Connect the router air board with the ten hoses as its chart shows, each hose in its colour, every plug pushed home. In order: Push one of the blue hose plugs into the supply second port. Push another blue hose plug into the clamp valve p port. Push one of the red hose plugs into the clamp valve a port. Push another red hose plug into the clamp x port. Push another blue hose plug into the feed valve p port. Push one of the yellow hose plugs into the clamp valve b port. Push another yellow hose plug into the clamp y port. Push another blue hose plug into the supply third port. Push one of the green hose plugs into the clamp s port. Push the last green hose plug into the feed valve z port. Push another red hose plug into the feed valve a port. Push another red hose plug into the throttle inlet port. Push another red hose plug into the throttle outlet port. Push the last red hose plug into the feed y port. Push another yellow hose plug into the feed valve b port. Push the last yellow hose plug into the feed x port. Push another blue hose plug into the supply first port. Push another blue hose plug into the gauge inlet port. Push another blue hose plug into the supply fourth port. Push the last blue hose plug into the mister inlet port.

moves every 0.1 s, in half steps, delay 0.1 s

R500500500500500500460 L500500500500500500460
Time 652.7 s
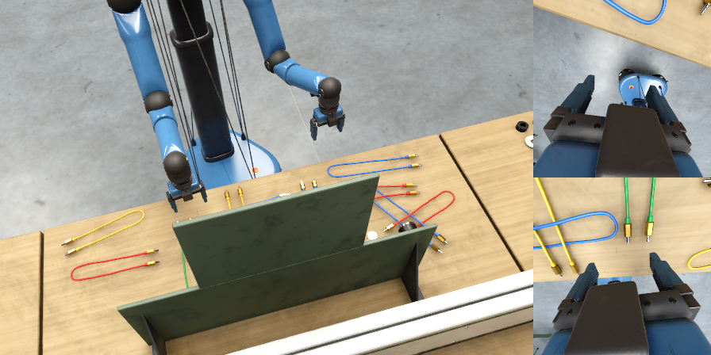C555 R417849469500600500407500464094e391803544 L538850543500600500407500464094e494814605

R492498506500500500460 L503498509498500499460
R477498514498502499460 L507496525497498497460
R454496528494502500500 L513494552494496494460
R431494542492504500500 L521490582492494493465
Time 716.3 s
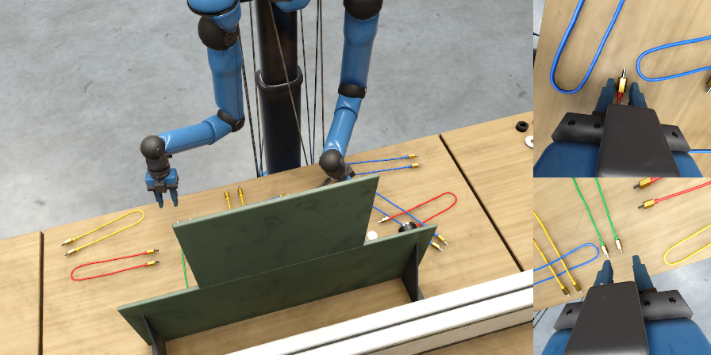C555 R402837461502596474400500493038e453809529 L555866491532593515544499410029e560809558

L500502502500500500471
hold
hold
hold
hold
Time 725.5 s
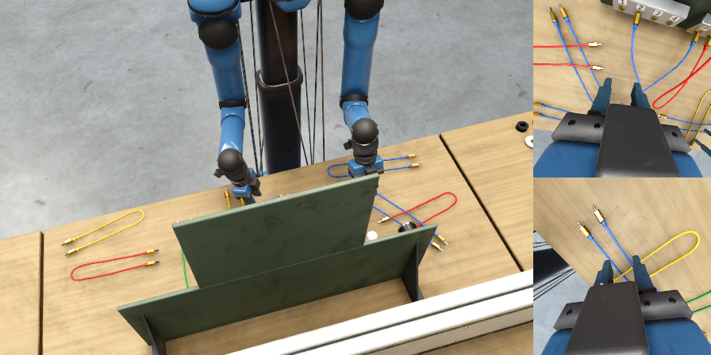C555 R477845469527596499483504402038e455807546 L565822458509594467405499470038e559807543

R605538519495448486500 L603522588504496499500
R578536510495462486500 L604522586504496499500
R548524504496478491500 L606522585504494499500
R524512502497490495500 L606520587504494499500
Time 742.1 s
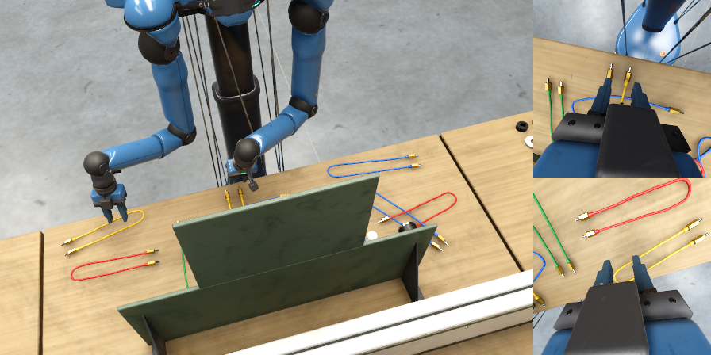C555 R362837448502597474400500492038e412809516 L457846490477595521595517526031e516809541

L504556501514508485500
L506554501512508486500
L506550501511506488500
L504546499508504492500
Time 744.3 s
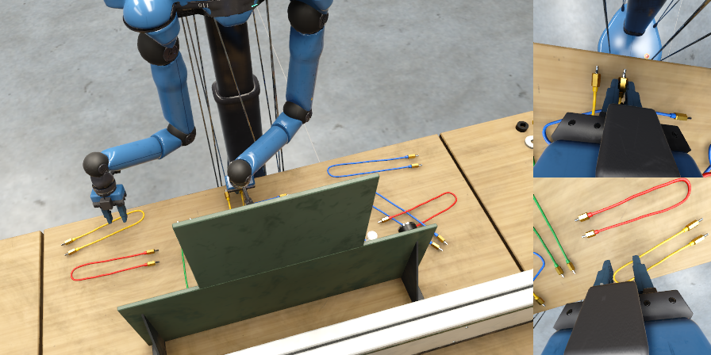C555 R362837448502597474400500492038e412809516 L458855489488594531597505523016e512808536

L503394495478474528500
L504390493477470531500
L504390485480466530500
L502400468488454524500
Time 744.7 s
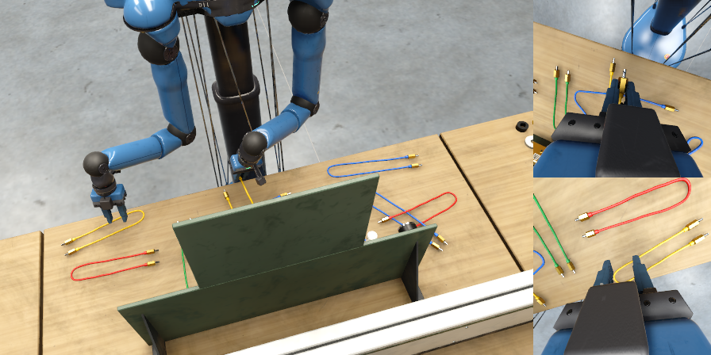C555 R362837448502597474400500492038e412809516 L459835488466593513588527539016e517809543

L501414449497440518500
L499426432507432514500
L500432421513426514500
L502432420517424515500
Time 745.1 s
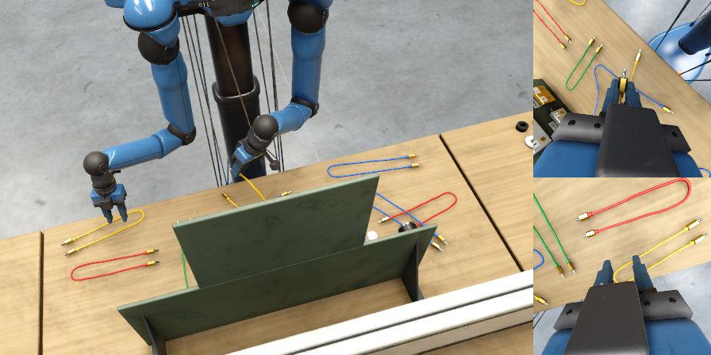C555 R362837448502597474400500492038e412809516 L459816476453588493557536573016e517809541

L504432420518426517500
L503434422519426521500
L505438425519426523500
L516450430520428520500
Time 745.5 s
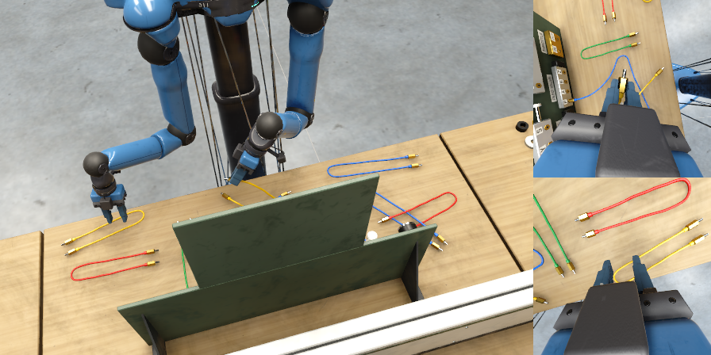C555 R362837448502597474400500492038e412809516 L460802458449583477503528596016e512807528

L530464438523430514500
L551486447523428508500
L567506455522428502500
L576514460519426499500
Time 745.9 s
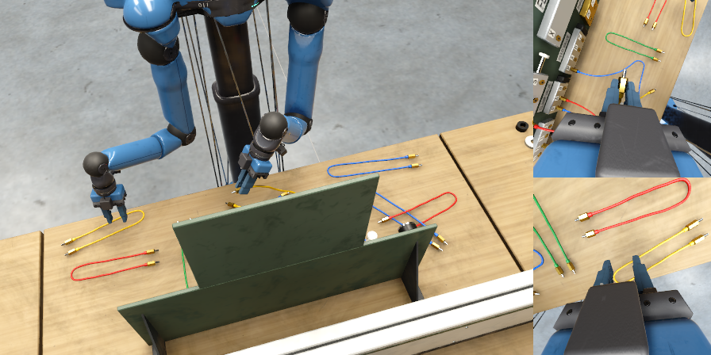C555 R362837448502597474400500492038e412809516 L469796445458584465449510586016e510804519

L576514460516426500500
L578514462512426501500
L578516462510424501500
L576516462506424501500
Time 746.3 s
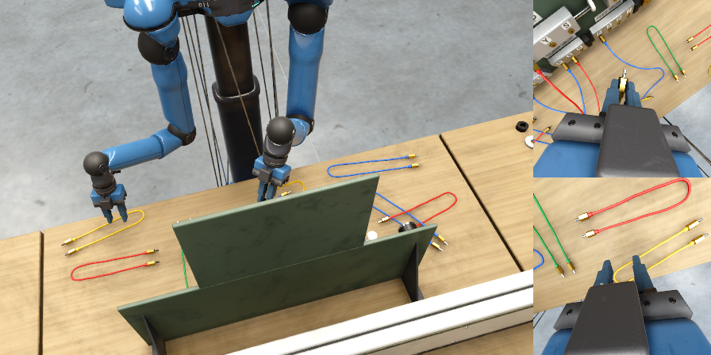C555 R362837448502597474400500492038e412809516 L486799436479588457411501545016e512804517

L569518464503428503500
L548536475503436503500
L520556485506446501500
L491578494511458499500
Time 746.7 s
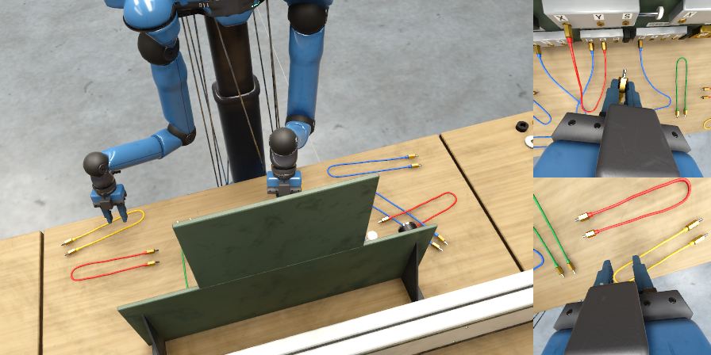C555 R362837448502597474400500492038e412809516 L499806429500590456400498495016e512804516

L476594496515470498500
L483598485511484499500
L495596470506494501500
L508594461502498500500
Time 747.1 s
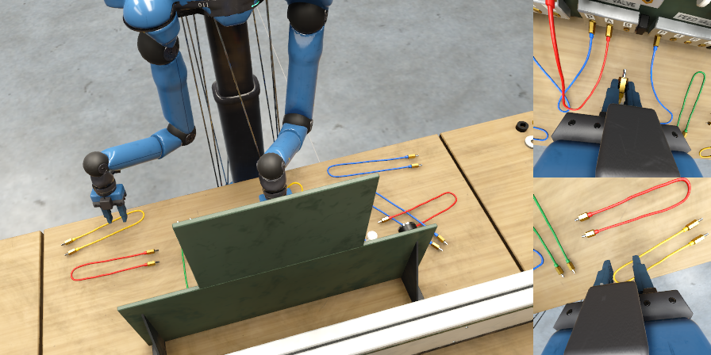C555 R361837448502597474400500492038e412809516 L495826426510593465403501475016e511804517

L513590456
L512580452
L513568448
L513548450
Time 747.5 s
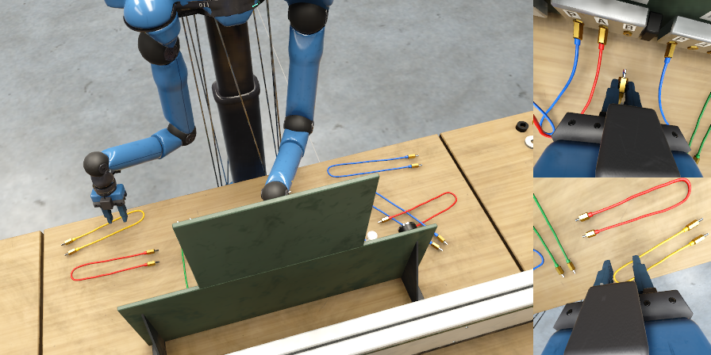C555 R362837448502597474400500492038e412809516 L498846416510593465403501474016e511803514

L509528455
L508514469
L504506483
L502502492
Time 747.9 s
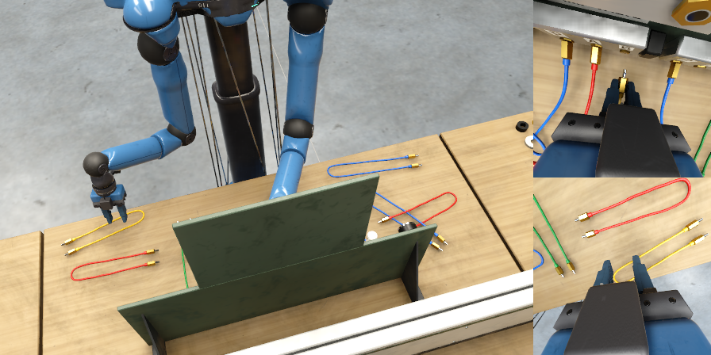C555 R362837448502597474400500492038e412809516 L500852408510593465403501475016e511800507

hold
hold
L500498498
hold
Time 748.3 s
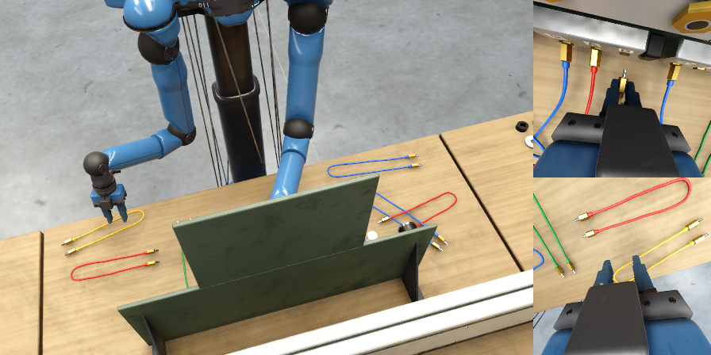C555 R362837448502597474400500492038e412809516 L500852407510593465403500475016e511800506

L500500500
hold
hold
hold
hold
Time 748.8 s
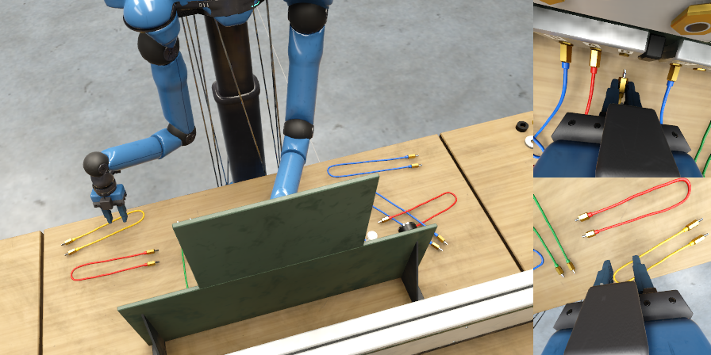C555 R362837448502597474400500492038e412809516 L500853407510593465403500475016e511799506

hold
L506500493
L511500488
L512498486
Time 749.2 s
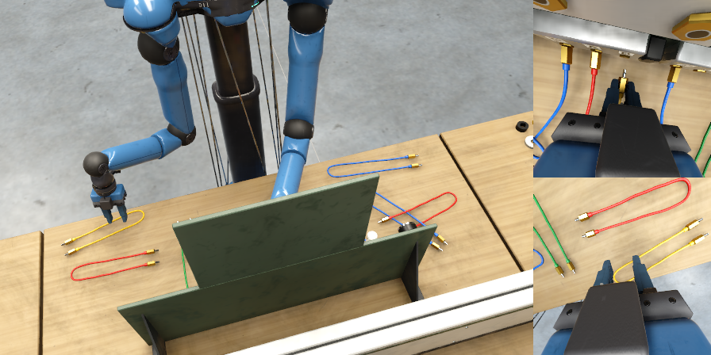C555 R362837448502597474400500492038e412809516 L501853406510593465403501475016e511799506

L510498486
L506498485
L504500485
L504498483
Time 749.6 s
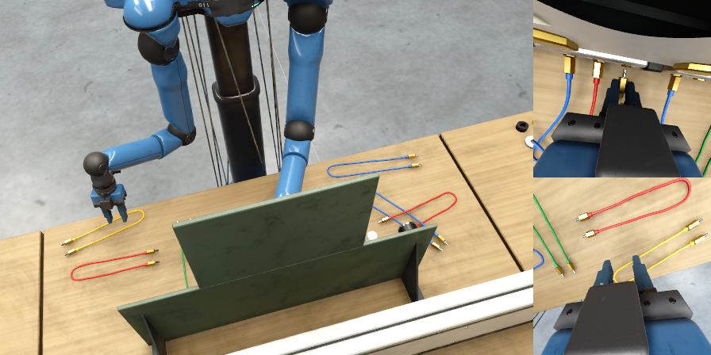C555 R362837448502597474400500492038e412809516 L503853403510593465403501475016e511798503

L505498481
L504498483
hold
L502498492496500501500
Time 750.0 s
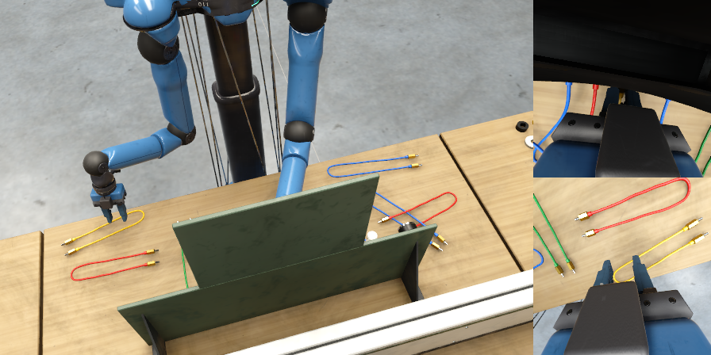C555 R362837448502597474400500492038e412809516 L503852401510593465403501475016e511796500

hold
hold
L503496486
L505496479496498499500
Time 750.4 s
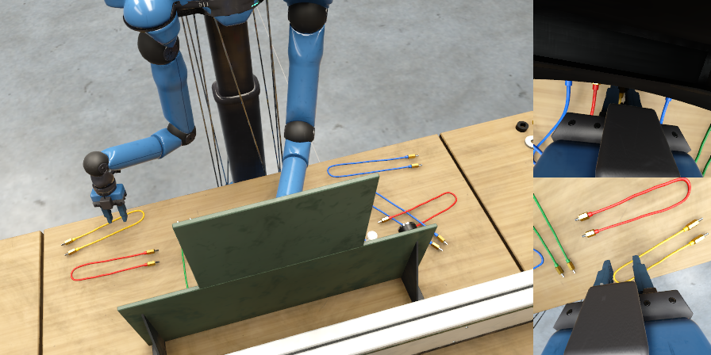C555 R362837448502597474400500492038e412809516 L503852401509593465403500475016e511796500

L507494473494498499500
L510494470492500498500
L510494468
L509494465
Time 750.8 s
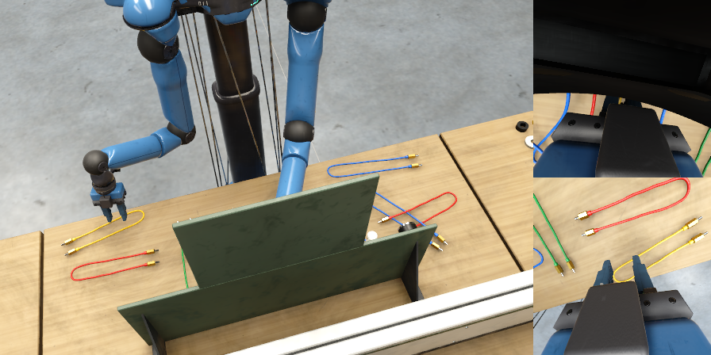C555 R361836449502597474400500492038e412809516 L504852400510593465403501475016e511795498

hold
hold
L506496477494500500500
L505496487496500501500
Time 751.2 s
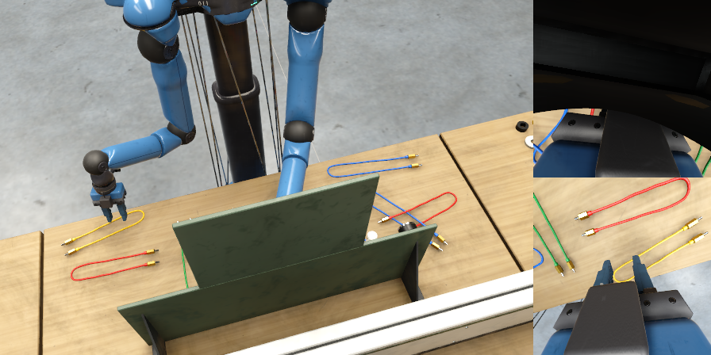C555 R361836449502597474400500492038e412809516 L504852400509593466403501475016e511795498

L505498489
hold
hold
L502498492498498500500
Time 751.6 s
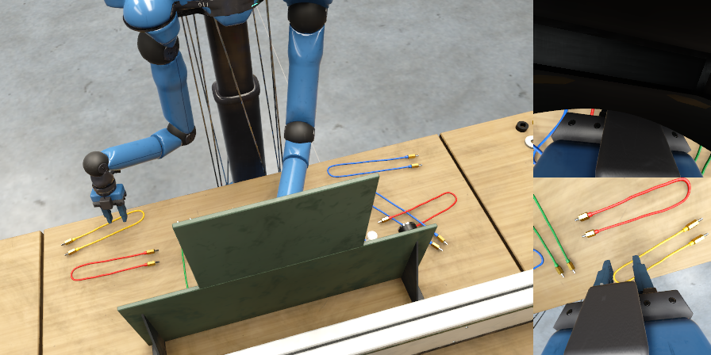C555 R362837448502597474400500492038e412809516 L504852400509593465403500475016e511796499

L501498496498498500510
L502498499498500500507
hold
hold
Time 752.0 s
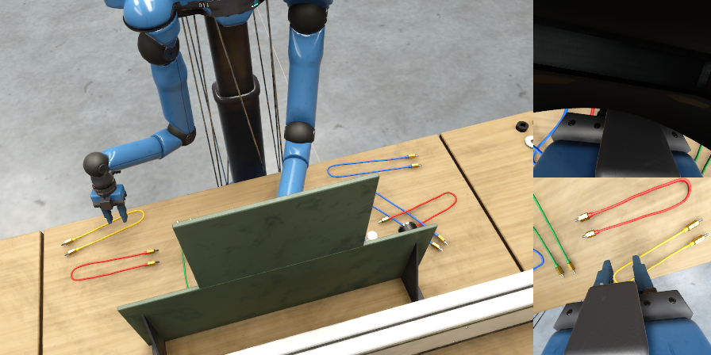C555 R362837447502597474400500492038e412809516 L504852400509593465403500475025e511796499

L499500506
L491506527
L486510546
L491508535
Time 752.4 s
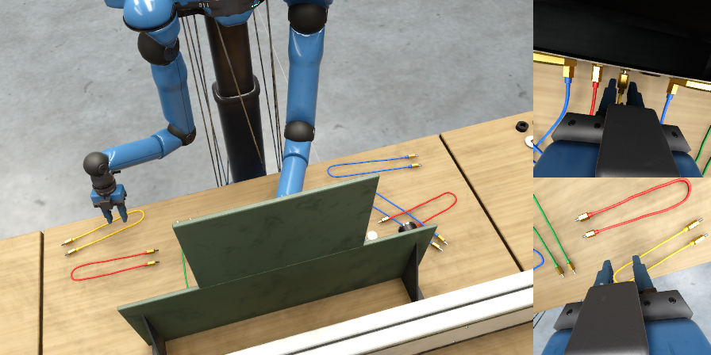C555 R362837448502597474400500492038e412809516 L503853403509593465403500475023e511797501

hold
L500500500
L500500500502500500478
L500500500
